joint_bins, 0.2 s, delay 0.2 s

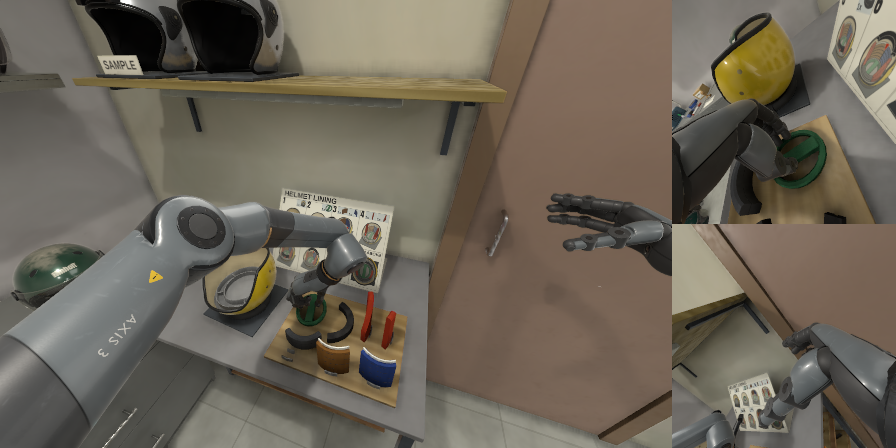R joints -8 39 47 131 89 -63 57, 477 -394 384, 46 86 -23, 89 -45 10, 96, tips 17 -13 122, 29 106 123, 6 107 125, -18 107 121. L joints 101 16 -123 55 -77 82 -44, 597 62 47, 0 0 -100, -12 -99 0, 29, tips 17 -24 124, 26 -70 124, 6 -70 125, -13 -40 67. Torso joints 583. Base. Camera 139 -2 612, 83 -2 -55, -2 -100 0

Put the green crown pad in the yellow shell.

128 128 128 128 128 128 128 255 128 128 128 128 128 128 128 128 128 128 128 128 126 125 128 124 128 128 127 78 128 128 128 128 128 128 128 128 128 128 128 128 128 128 128 128
